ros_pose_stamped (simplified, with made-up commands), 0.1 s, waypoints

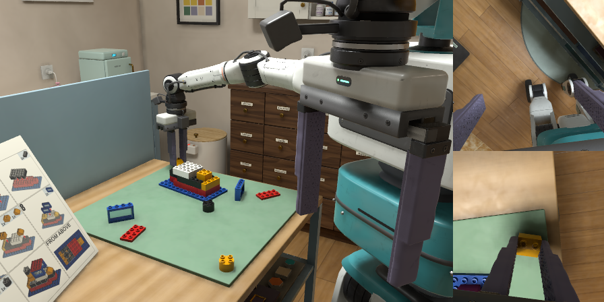R 213 -800 875, 0 0 -100, -94 -34 0, 30. L 339 155 1145, 0 0 -100, 0 -100 0, 128. Base. Camera 599 431 1354, -39 -86 -33, -91 42 0
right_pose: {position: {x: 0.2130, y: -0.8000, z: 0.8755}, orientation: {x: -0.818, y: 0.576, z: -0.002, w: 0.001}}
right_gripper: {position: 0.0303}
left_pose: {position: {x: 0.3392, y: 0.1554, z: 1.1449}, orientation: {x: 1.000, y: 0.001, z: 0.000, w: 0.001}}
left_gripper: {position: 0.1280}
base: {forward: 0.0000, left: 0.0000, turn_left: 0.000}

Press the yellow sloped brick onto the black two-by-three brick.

right_pose: {position: {x: 0.2145, y: -0.7945, z: 0.8821}, orientation: {x: -0.897, y: 0.441, z: -0.001, w: 0.001}}
right_gripper: {position: 0.0000}
left_pose: {position: {x: 0.3388, y: 0.1551, z: 1.1447}, orientation: {x: 1.000, y: 0.001, z: 0.000, w: 0.001}}
base: {forward: 0.0000, left: 0.0000, turn_left: 0.001}
